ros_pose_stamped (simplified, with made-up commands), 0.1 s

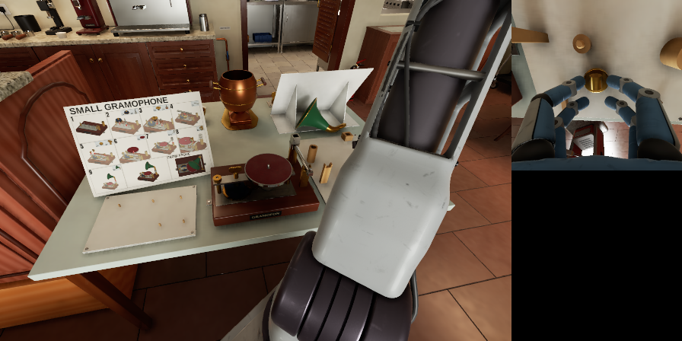R 458 -453 31, 0 1 -100, -44 -90 -1, 30, tips 19 -24 146, 18 22 146, -18 20 146, -18 -20 146. Base. Head -41 42. Camera 298 136 569, 56 -48 -67, -65 -76 0
pose: {position: {x: 0.4576, y: -0.4532, z: 0.0310}, orientation: {x: -0.974, y: 0.225, z: 0.001, w: 0.006}}
gripper: {position: 0.0301}
thumb: {thumb_x: 0.0186, thumb_y: -0.0238, thumb_z: 0.1462}
index: {index_x: 0.0184, index_y: 0.0223, index_z: 0.1465}
middle: {middle_x: -0.0184, middle_y: 0.0202, middle_z: 0.1462}
ring: {ring_x: -0.0184, ring_y: -0.0203, ring_z: 0.1462}
base: {forward: 0.0000, left: 0.0000, turn_left: 0.000}
head: {pan: -0.708, tilt: 0.740}

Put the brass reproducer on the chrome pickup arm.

gripper: {position: 0.0274}
thumb: {thumb_x: 0.0186, thumb_y: -0.0216, thumb_z: 0.1467}
index: {index_x: 0.0184, index_y: 0.0209, index_z: 0.1469}
middle: {middle_x: -0.0184, middle_y: 0.0210, middle_z: 0.1462}
ring: {ring_x: -0.0184, ring_y: -0.0215, ring_z: 0.1461}
base: {forward: -0.0001, left: -0.0001, turn_left: 0.000}
